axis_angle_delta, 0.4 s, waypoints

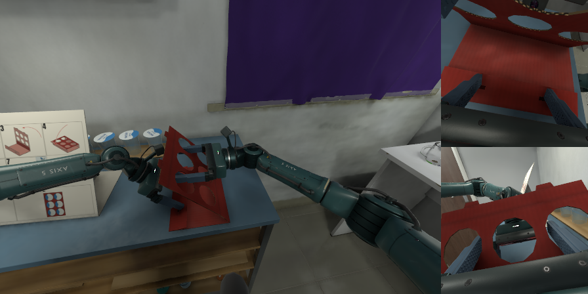R 467 140 890, -22 97 0, 97 22 0, 110. L 462 159 781, 15 -69 -71, -98 -21 -1, 110. Base. Camera 116 6 1208, 81 5 -59, 7 -100 0

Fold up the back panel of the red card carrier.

right position: 0.1 -0.3 0.3; rotation: -0.72 -0.03 -0.69 0.7; gripper: 10.0
left position: -0.2 0.1 -0.7; rotation: 0.87 0.48 -0.07 0.9; gripper: 11.0
base: 0.0 0.0 0.0
